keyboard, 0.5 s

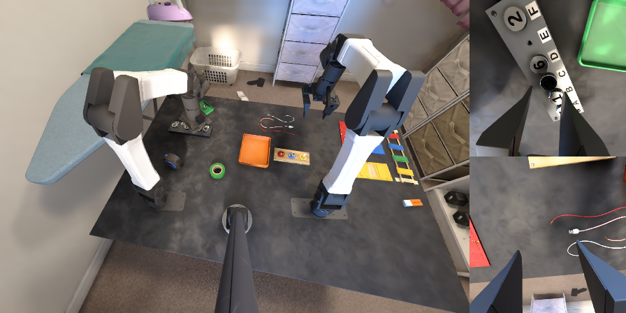R 324 501 477, -1 100 1, -100 -1 8, 75. L -192 572 499, -3 100 1, 74 2 68, 41. Camera 1368, 0 87 50, 100 0 0

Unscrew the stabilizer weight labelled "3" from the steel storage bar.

L> d1 f3 w2 e1
